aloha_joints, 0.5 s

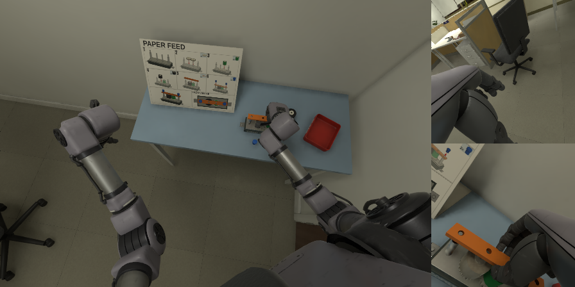R joints -13 14 103 -17 -62 51, 407 -415 106, 5 -4 -100, 76 -64 6, 19, tips 15 30 124, 22 64 125, 5 64 125, -12 43 56, -28 40 51. L joints 29 -9 90 133 106 -104, 578 219 239, 14 0 -99, -3 -100 0, 96, tips 15 12 123, 26 -105 124, 5 -106 125, -16 -106 122, -40 -102 103. Torso joints 582. Base. Camera 205 -27 887, 27 -16 -95, -51 -86 0
[0.501, -0.155, 1.575, 2.317, 1.843, -1.824, 1.00, 0.015, 0.012, 0.123, 0.026, -0.105, 0.124, 0.005, -0.106, 0.125, -0.016, -0.106, 0.122, -0.040, -0.102, 0.103, -0.219, 0.248, 1.794, -0.290, -1.074, 0.891, 0.20, 0.015, 0.030, 0.124, 0.022, 0.064, 0.125, 0.005, 0.064, 0.125, -0.012, 0.043, 0.056, -0.028, 0.040, 0.051, 0.582, 0.000, 0.000, 0.000]

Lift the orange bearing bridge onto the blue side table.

[0.501, -0.155, 1.574, 2.317, 1.843, -1.824, 1.00, 0.015, 0.012, 0.123, 0.026, -0.105, 0.124, 0.005, -0.106, 0.125, -0.016, -0.106, 0.122, -0.040, -0.102, 0.103, -0.216, 0.236, 1.740, -0.309, -1.024, 0.906, 0.06, 0.016, 0.032, 0.124, 0.022, 0.063, 0.125, 0.005, 0.062, 0.125, -0.012, 0.043, 0.056, -0.028, 0.041, 0.050, 0.582, 0.000, 0.000, 0.000]
